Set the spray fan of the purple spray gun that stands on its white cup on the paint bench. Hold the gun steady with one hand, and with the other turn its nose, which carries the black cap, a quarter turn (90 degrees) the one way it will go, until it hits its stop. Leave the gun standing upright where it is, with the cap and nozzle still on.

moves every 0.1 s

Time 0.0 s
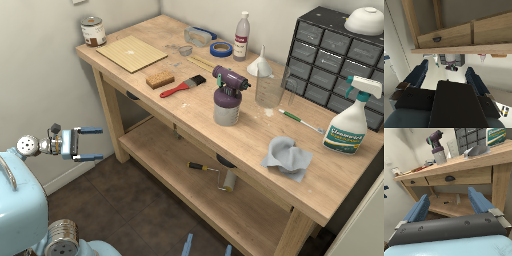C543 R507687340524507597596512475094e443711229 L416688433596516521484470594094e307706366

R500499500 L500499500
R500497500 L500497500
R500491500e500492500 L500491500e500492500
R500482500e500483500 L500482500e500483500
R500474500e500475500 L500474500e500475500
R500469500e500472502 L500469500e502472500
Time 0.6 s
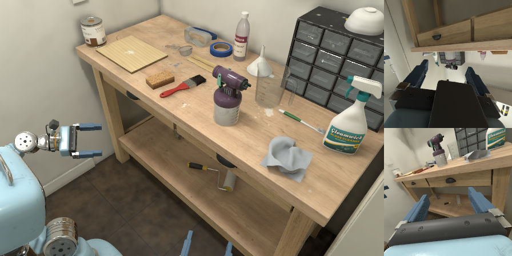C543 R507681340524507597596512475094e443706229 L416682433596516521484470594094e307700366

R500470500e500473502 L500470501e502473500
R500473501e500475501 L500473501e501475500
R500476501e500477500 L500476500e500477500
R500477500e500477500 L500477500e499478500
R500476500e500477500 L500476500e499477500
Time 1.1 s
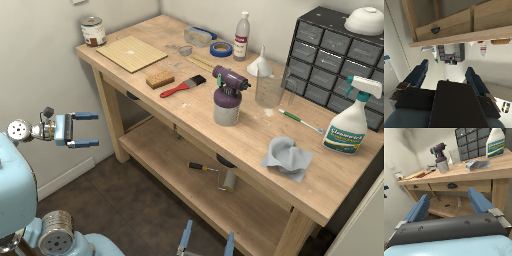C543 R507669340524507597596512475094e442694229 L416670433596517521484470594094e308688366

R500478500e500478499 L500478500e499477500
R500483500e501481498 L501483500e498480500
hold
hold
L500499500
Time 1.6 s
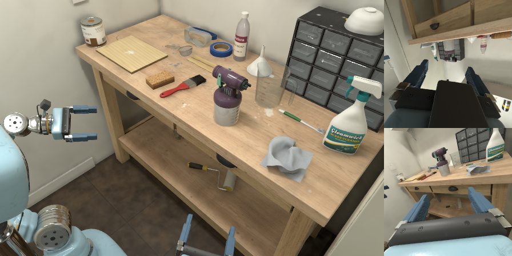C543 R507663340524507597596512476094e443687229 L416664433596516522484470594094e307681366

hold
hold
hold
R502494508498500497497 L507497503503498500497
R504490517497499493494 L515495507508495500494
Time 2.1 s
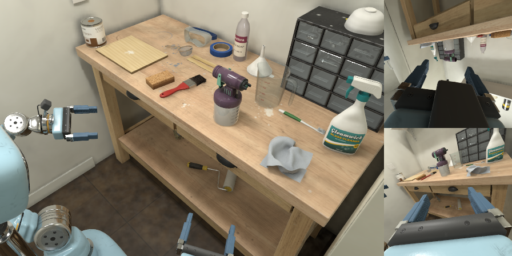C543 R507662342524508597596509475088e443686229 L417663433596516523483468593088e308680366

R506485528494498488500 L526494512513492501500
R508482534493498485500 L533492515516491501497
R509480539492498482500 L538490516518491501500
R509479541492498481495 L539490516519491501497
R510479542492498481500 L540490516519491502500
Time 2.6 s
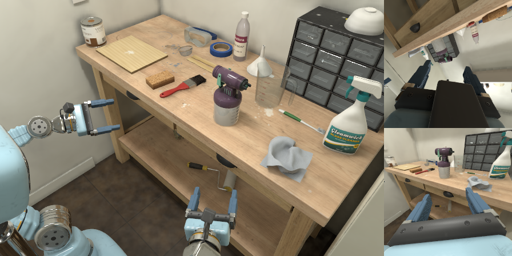C543 R511653359523514596596481480083e453672239 L434660440591509540472443577082e315671370

R510478542492498482497 L540489516519492502500
R510479542492498481500 L541489516520493503500
R510480542492498481497 L540489515520494503494
R510480542492499481500 L540489515520495503500
R510480542492499481500 L540488514519497503500
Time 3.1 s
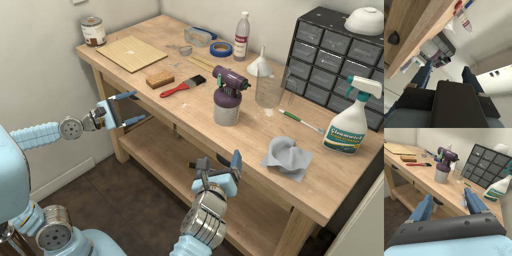C543 R516644380526520595585450487077e462658257 L453655448586500551469421552076e331658378

R510481542492498481500 L539488514519498503500
R511481542492498481495 L540488513519498503495
R512482542492498482500 L540489513519499503500
R512483542492498482497 L540488512519500503497
R512484543492498481500 L540487511519501503500
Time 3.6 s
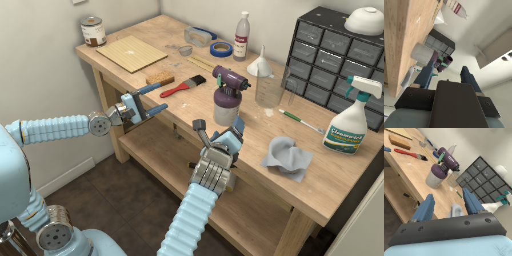C543 R522636400529525592566425500069e469650278 L473650455586489550473407524068e349650390

R512485543492498481497 L540487511519502503497
R512487543492498481500 L541487510520504503500
R513488543492498481500 L541487510520505503497
R514491543492499481500 L540488510519505502500
R514493541492499482495 L537488508518506501497
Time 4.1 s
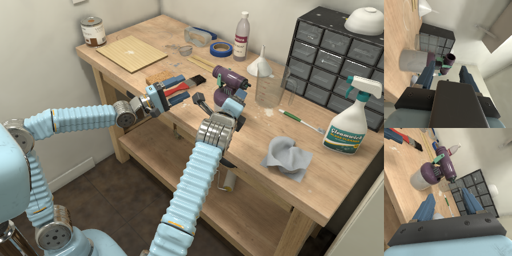C543 R529632421534529589540409514061e476648301 L493645460589479539479402495059e367649401

R512497536493499484500 L533489507516506501500
R511499530495499487497 L527489505514505500497
R509501522496499490500 L520491504510504500500
R507501515498499493500 L514493502507504500500
R503500508499499496500 L507495501504502500500
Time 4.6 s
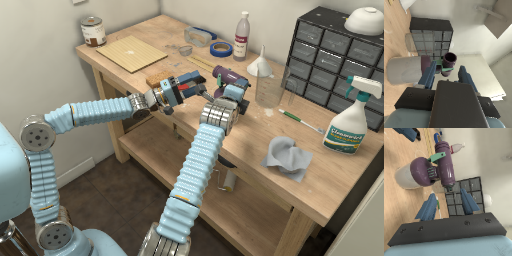C543 R533632434538529588523405522058e480651318 L504642463592474528479405479056e379651408

R501499502500500498500 L502497500
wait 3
L500499499
R499498499
R499497498
R499496498
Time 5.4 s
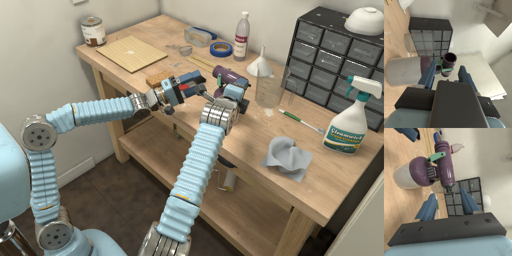C543 R533632434538529588522405522058e480651318 L504641463592473528479405478056e380651409

hold
hold
hold
R501501509 L509493502
R504503520 L519489504500501499500
R508507527500501500500 L528487506e525509516
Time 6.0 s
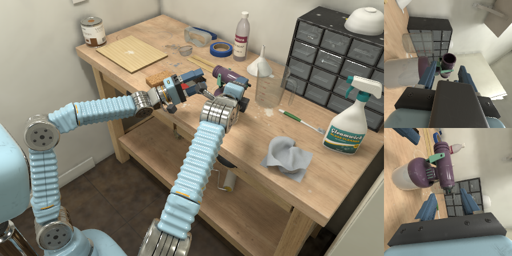C543 R534633437538529588522405522058e481652322 L508640464592473527479405478056e383652410

R510507526 L528488507501501500500e526510516
R509505522 L525489506501501500500
R508504519 L521491505
R506503514 L515493503500501499500
R504502510501501500500 L511494502
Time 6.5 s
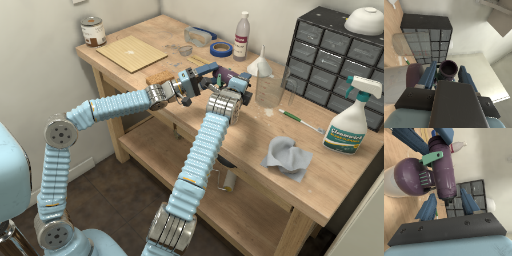C543 R538636448539529587522405522058e483658335 L520636467593473525478405478056e393656416

hold
hold
R500498499500500499500 L499498499
R500498499500500499492 L499498499500500500490
hold
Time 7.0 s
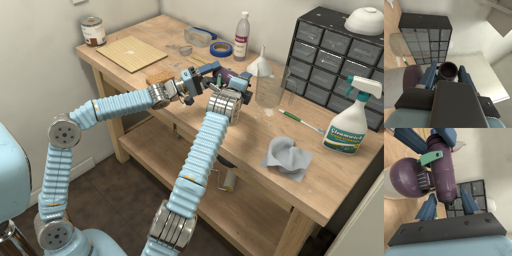C543 R539636450540529587522405522054e483658336 L521635467593472525477405478047e395657417

R499498499500500500500
hold
hold
hold
R499499499500500500487 L500499499500500500492
hold
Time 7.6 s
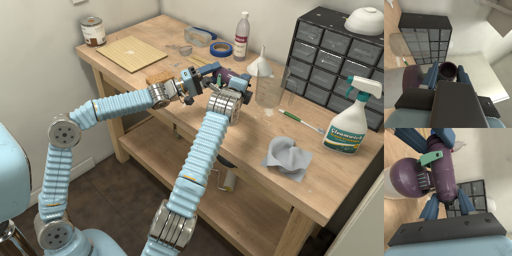C543 R539637450540529587522405522044e483659337 L521635467593472525477405478046e395657417

hold
hold
L500499499500500500504
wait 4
R500497499502500498500
R500497499505500495500
R500496500509500491500
R500496499511500489500
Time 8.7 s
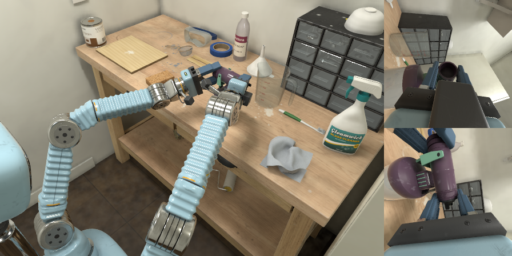C543 R539636450541522588517403516044e483656332 L521635467593472525477405478046e395657417

R500496499513500487500
R499496499514500486500
R499496499514500485500
R498496500514500486500
R498496500514500485500e488497506
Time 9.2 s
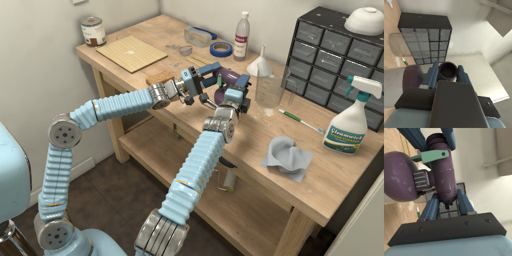C543 R539635450543492590495400494044e478652326 L521635467593472525477405478046e395657417

R498496499514500485500e492500509
R498496499514500485500e497502511
R498495499513500486500e499504514
R498496499512500487500e502505514
R498496499511500489500e503506513
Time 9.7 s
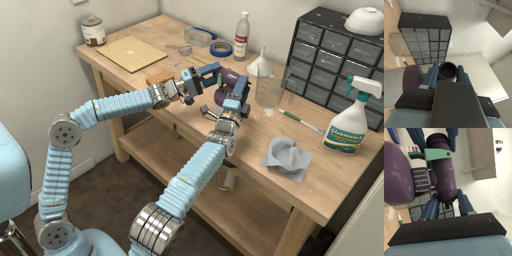C543 R539634450538464585473408473044e475653331 L521635467593472525477405479046e395657417

R499496499509500491500e503506512
R499497499506500493500
R499497499
hold
hold
hold
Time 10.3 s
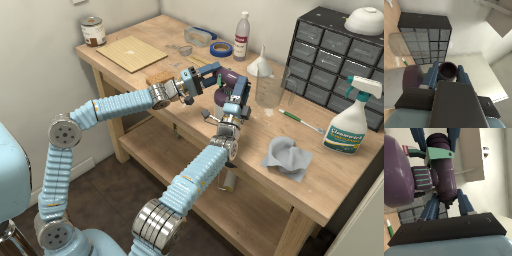C543 R539634450534453582465413465044e476654334 L521635467593472525477405479046e395657417

R499498499501500499512
hold
hold
hold
R500498499499500500500
R500498499497500503500
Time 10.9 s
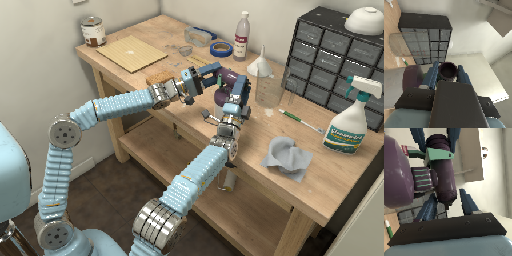C543 R539634450534453581464414465056e476655334 L521635467593472525477405478046e395657417

R500499500495500506500
R499500500491500509500
R499500500488500511500
R499499499487500513500
R499501500486500515500
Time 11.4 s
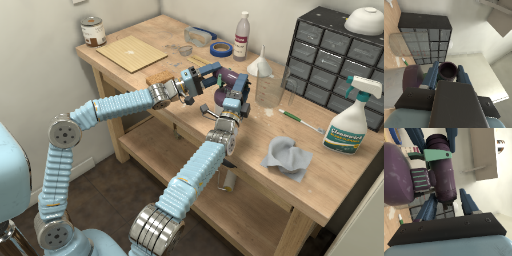C543 R539634450539470587477405478056e475652329 L521635467593472525477405478046e395657417

R500501500486500515500
R500501499485500515500
R500501498485500514500
R499500498486500514500
R499501498486500514500
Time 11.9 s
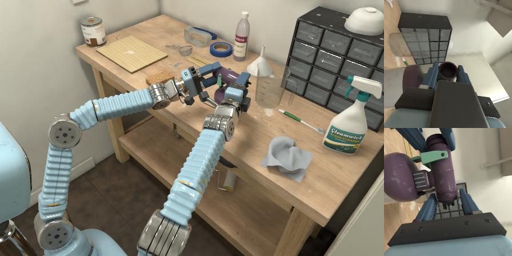C543 R539635450543502590501400501056e481653326 L521635467593472525477405478046e395657417

R499501499486500515500
R499501499486500514500
R498501499488500512495
R498501499491500509500
R498500499494500506500
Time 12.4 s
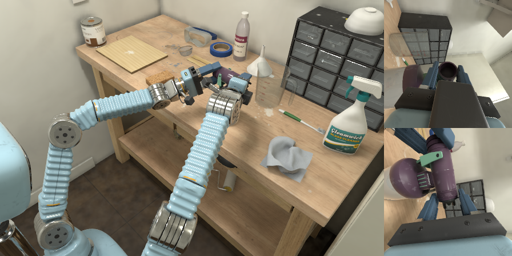C543 R539636450540529587522405521051e484659336 L521635467593472525477405478046e395657417

R499499499496500504500
R499499499
hold
R500499499500500500487
hold
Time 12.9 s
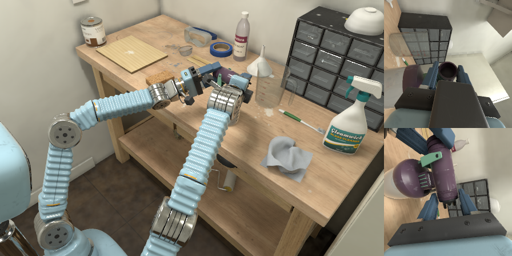C543 R539637450539533586525407525051e484661340 L521635467593472525477405478046e395657417

hold
hold
R499499499501500499500
R499498500503500496500
R500498500506500493500
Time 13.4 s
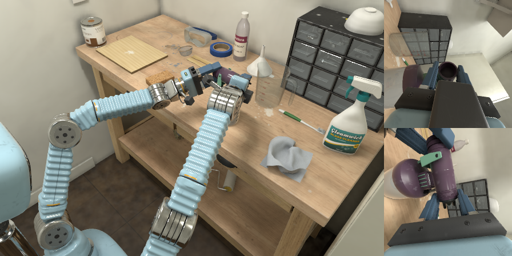C543 R539636449539531587524406523046e484660339 L521635467593472525477405478046e395657417

R500497500510500490500
R500497499513500487500
R500496499514500486500
R499496499514500485500
R499496500514500485500
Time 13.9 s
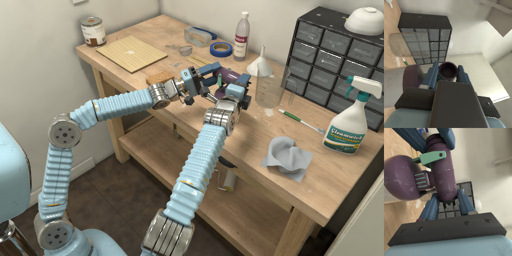C543 R539636450543505590505400504046e481654327 L521635467593472525477405478046e395657417

R498497500514500485500
R498497500513500486500
R498496499513500486500e481498514
R498496499512500487500e487501515
R499496499511500487500e492503514
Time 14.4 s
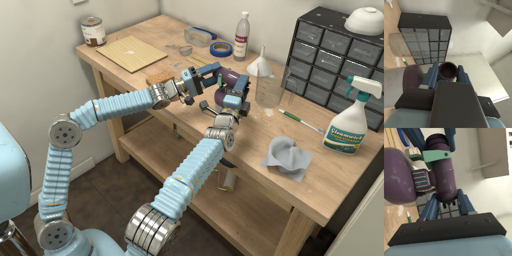C543 R539635450540475588482403481046e473652330 L521635467593472525477405478046e395657417

R499496499509500489500
R499496499507501491500
R499496499506501493500
R499497499504501494500
R499497499504500496500
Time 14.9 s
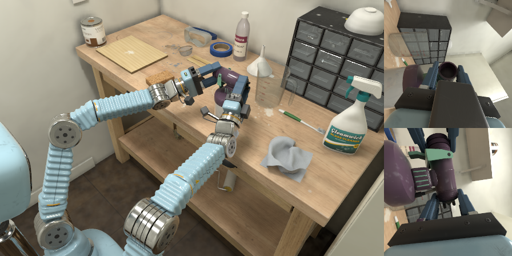C543 R539634450537461584470409471046e472653334 L521635467592471525476405478046e395657417

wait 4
R499497499501500499500
hold
hold
R499496499501500499513 L499499499500500501512
hold
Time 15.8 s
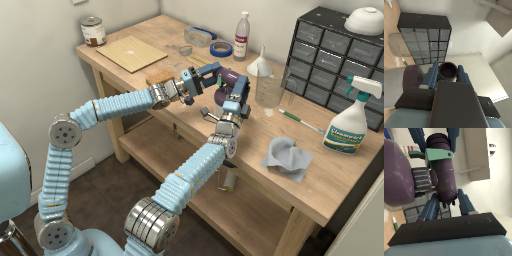C543 R539634450536459584469410470054e472653334 L521635467593471525476405478046e395657417

hold
hold
R498501495500500500504 L495499497500500501505
R494504487 L487501495
R488503475500500500509 L474501492500500500509
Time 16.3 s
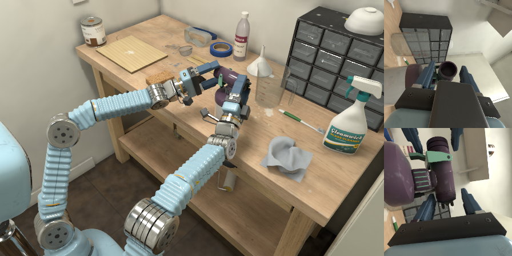C543 R538634448536459584469410469062e472652332 L519636467593473525478405478063e393656416

R484501465 L464500489
R482496458500500500510 L456495487500500500509
R481491455 L454490486
R481485456500500500508 L454486487501500500509
R481481457 L456482487
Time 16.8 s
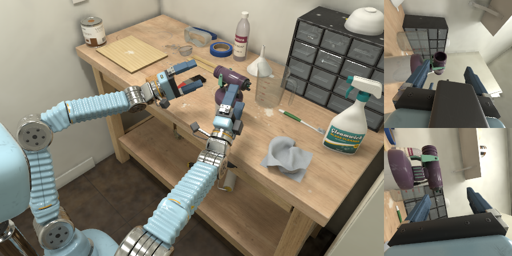C543 R530633429537459583469410469089e471647310 L500633462593472525477405478090e375651408

R484480464500499500505 L462482489500500500504
R487482472 L471483491
R493488483 L483489495
R496494492 L492494497
hold
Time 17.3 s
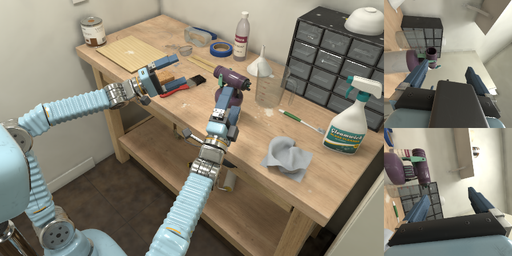C543 R525626418536459584469410469094e473648295 L487628458593472525477405478094e365649401

L499498499
hold
hold
hold
hold
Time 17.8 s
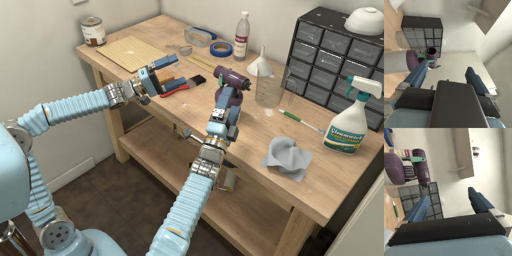C543 R525626418536459584469410469094e473648295 L487628458593472525477405478094e365649401

hold
hold
hold
hold
hold
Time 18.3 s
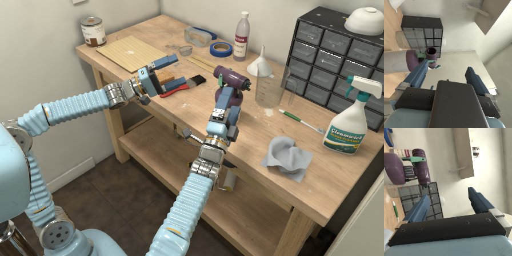C543 R525626418536459584469410469094e473648295 L487628458593472525477405478094e365649401

done
